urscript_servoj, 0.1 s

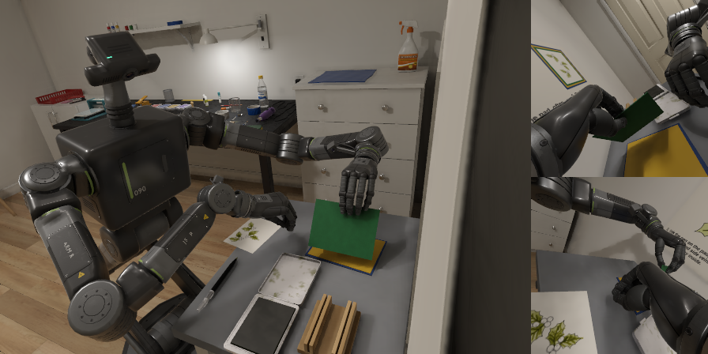R joints 69 16 -70 112 41 -57 36, 431 149 52, 9 35 -93, 53 77 34, 0, tips 15 45 124, 21 53 126, 4 51 125, -12 51 122, -27 53 109. L joints 67 39 -36 67 123 -76 -67, 596 186 123, 9 -62 -78, -15 77 -62, 0, tips 16 -41 124, 21 -54 125, 4 -53 125, -13 -51 121, -28 -51 109. Torso joints 187. Base. Camera 878 -423 562, -58 68 -45, 79 60 -12
servoj([1.2079, 0.2801, -1.2290, 1.9626, 0.7138, -0.9982, 0.6344]) # right
rq_move(255) # right
set_thumb([0.015, 0.045, 0.124]) # right
set_index([0.021, 0.053, 0.126]) # right
set_middle([0.004, 0.051, 0.125]) # right
set_ring([-0.012, 0.051, 0.122]) # right
set_little([-0.027, 0.053, 0.109]) # right
servoj([1.1685, 0.6893, -0.6211, 1.1697, 2.1531, -1.3314, -1.1695]) # left
rq_move(255) # left
set_thumb([0.016, -0.041, 0.124]) # left
set_index([0.021, -0.054, 0.125]) # left
set_middle([0.004, -0.053, 0.125]) # left
set_ring([-0.013, -0.051, 0.121]) # left
set_little([-0.028, -0.051, 0.109]) # left
set_torso([0.187])
set_base([0.000, 0.000, 0.0000])

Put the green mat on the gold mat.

servoj([1.2077, 0.2804, -1.2290, 1.9635, 0.7136, -0.9985, 0.6347]) # right
set_thumb([0.016, 0.053, 0.121]) # right
set_index([0.021, 0.047, 0.124]) # right
set_middle([0.004, 0.048, 0.124]) # right
set_ring([-0.012, 0.052, 0.122]) # right
set_little([-0.027, 0.054, 0.109]) # right
servoj([1.1754, 0.6587, -0.6071, 1.0507, 2.1856, -1.4537, -1.3044]) # left
set_thumb([0.016, -0.050, 0.121]) # left
set_index([0.021, -0.048, 0.123]) # left
set_middle([0.005, -0.051, 0.124]) # left
set_ring([-0.012, -0.050, 0.121]) # left
